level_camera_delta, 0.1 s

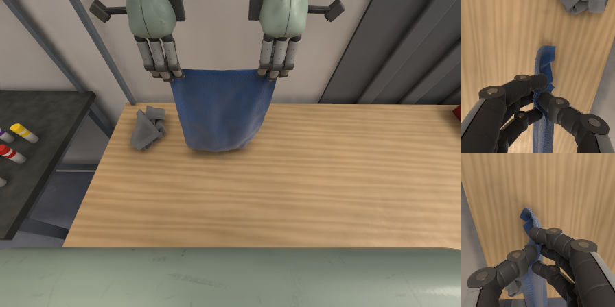R 88 248 372, -1 100 1, 0 1 -100, 2, tips 0 -10 144, 23 0 145, 0 10 148, -23 -2 145. L -131 249 371, 0 100 0, 0 0 100, 2, tips 0 9 143, 23 1 144, 0 -11 147, -23 0 145. Base. Head 0 57. Camera 1405, 0 84 54, 100 0 0

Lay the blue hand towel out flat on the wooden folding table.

R499500501500500500498t500508496i500500500m500490496r500499499 L500501501500500500498t500493497i500500500m500508497r500501499 B500500500
